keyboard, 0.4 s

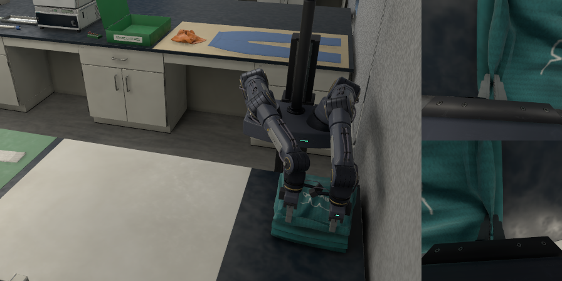R 287 1043 1142, -4 99 -15, -28 -16 -95, 5. L 434 1043 1097, 0 100 2, 28 -2 96, 7. Base. Camera 1128, 0 53 85, 100 0 0

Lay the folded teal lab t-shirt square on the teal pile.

R> a2 r1 s6 k1 j1 x1 L> a1 r2 s6 k1 x2
